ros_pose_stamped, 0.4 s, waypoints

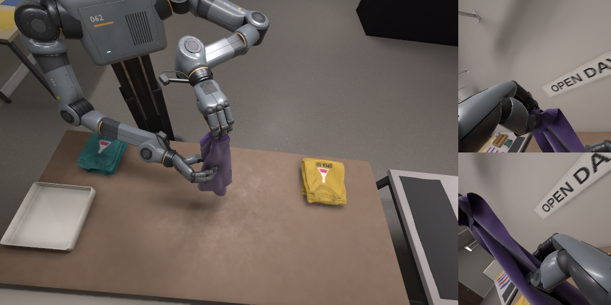R 623 76 417, 24 96 -11, 97 -24 0, 13, tips 17 32 124, 25 61 124, 6 61 124, -14 62 121. L 618 86 598, 53 -2 -85, -85 0 -53, 0, tips 17 -45 120, 25 -59 124, 6 -58 123, -13 -54 121. Base. Camera 908 -82 1085, -39 30 -87, 50 86 7
right_pose: {position: {x: 0.6234, y: 0.0762, z: 0.4166}, orientation: {x: -0.586, y: -0.458, z: -0.528, w: 0.410}}
right_gripper: {position: 0.0133}
right_thumb: {thumb_x: 0.0171, thumb_y: 0.0315, thumb_z: 0.1241}
right_index: {index_x: 0.0248, index_y: 0.0613, index_z: 0.1244}
right_middle: {middle_x: 0.0056, middle_y: 0.0613, middle_z: 0.1244}
right_ring: {ring_x: -0.0139, ring_y: 0.0617, ring_z: 0.1207}
left_pose: {position: {x: 0.6176, y: 0.0859, z: 0.5980}, orientation: {x: -0.678, y: 0.681, z: -0.203, w: 0.187}}
left_gripper: {position: 0.0000}
left_thumb: {thumb_x: 0.0165, thumb_y: -0.0451, thumb_z: 0.1202}
left_index: {index_x: 0.0246, index_y: -0.0585, index_z: 0.1239}
left_middle: {middle_x: 0.0056, middle_y: -0.0581, middle_z: 0.1234}
left_ring: {ring_x: -0.0132, ring_y: -0.0538, ring_z: 0.1212}
base: {forward: 0.0000, left: 0.0000, turn_left: 0.000}

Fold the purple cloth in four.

right_gripper: {position: 0.0129}
right_thumb: {thumb_x: 0.0172, thumb_y: 0.0316, thumb_z: 0.1241}
right_index: {index_x: 0.0244, index_y: 0.0613, index_z: 0.1244}
right_middle: {middle_x: 0.0056, middle_y: 0.0614, middle_z: 0.1244}
right_ring: {ring_x: -0.0143, ring_y: 0.0614, ring_z: 0.1209}
left_pose: {position: {x: 0.6176, y: 0.0858, z: 0.5981}, orientation: {x: -0.678, y: 0.681, z: -0.203, w: 0.187}}
left_thumb: {thumb_x: 0.0205, thumb_y: -0.0621, thumb_z: 0.1124}
left_index: {index_x: 0.0236, index_y: -0.0443, index_z: 0.1181}
left_middle: {middle_x: 0.0056, middle_y: -0.0519, middle_z: 0.1206}
left_ring: {ring_x: -0.0132, ring_y: -0.0537, ring_z: 0.1212}
